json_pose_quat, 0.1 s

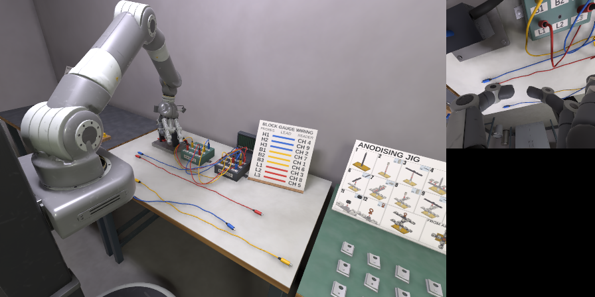R 560 308 142, -23 1 -97, -27 -96 5, 22, tips 0 -24 158, 30 124 157, 0 22 160, -30 125 157. Camera -100 -551 667, 70 52 -49, 61 -79 4
{"arm": {"position": [0.560, 0.308, 0.142], "rotation": [0.011, 0.983, -0.139, -0.116], "gripper": 0.022, "thumb": [0.000, -0.024, 0.158], "index": [0.030, 0.124, 0.157], "middle": [0.000, 0.022, 0.160], "ring": [-0.030, 0.125, 0.157]}}

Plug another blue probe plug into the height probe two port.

{"arm": {"position": [0.545, 0.333, 0.136], "rotation": [-0.021, 0.944, -0.297, -0.143], "thumb": [0.000, -0.023, 0.158], "index": [0.030, 0.125, 0.157], "middle": [0.000, 0.021, 0.160]}}
